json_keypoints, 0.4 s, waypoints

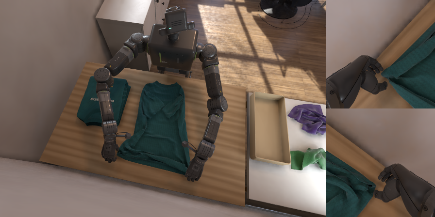R 745 -207 48, 0 0 -100, 100 -1 0, 35, tips 15 22 124, 21 72 125, 4 72 125, -13 72 122, -28 74 109. L 744 237 49, -1 0 -100, -97 24 1, 36, tips 15 -21 124, 21 -72 126, 4 -72 125, -13 -72 122, -28 -75 109. Base. Camera 834 112 1070, -39 -9 -92, -21 98 -1
{"right": {"points": [744.5, -207.1, 167.7, 717.2, -207.2, 47.7, 772.5, -207.6, 47.8], "thumb": [15.4, 21.8, 124.5], "index": [20.8, 72.1, 125.3], "middle": [4.0, 72.1, 125.2], "ring": [-12.8, 72.4, 121.8], "little": [-27.5, 74.5, 108.9]}, "left": {"points": [744.6, 236.7, 169.4, 716.9, 243.4, 49.5, 771.0, 229.9, 49.2], "thumb": [15.1, -21.5, 124.0], "index": [21.0, -72.3, 125.5], "middle": [3.8, -72.1, 124.9], "ring": [-12.7, -72.2, 121.6], "little": [-27.8, -74.5, 108.9]}, "base": [0.0, 0.0, 0.000]}

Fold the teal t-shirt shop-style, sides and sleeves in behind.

{"right": {"points": [691.2, -192.9, 299.5, 641.7, -199.3, 186.9, 695.4, -192.7, 176.4], "thumb": [15.3, 21.9, 124.5], "index": [20.8, 72.0, 124.9], "middle": [4.0, 72.0, 125.2], "ring": [-12.7, 71.9, 121.2], "little": [-27.8, 74.9, 109.0]}, "left": {"points": [690.5, 190.1, 300.0, 641.3, 200.2, 187.5, 694.8, 188.5, 176.9], "thumb": [15.1, -21.6, 124.0], "index": [20.6, -72.1, 124.8], "middle": [3.7, -72.5, 125.0], "ring": [-12.7, -72.2, 121.5], "little": [-27.7, -74.6, 108.9]}}
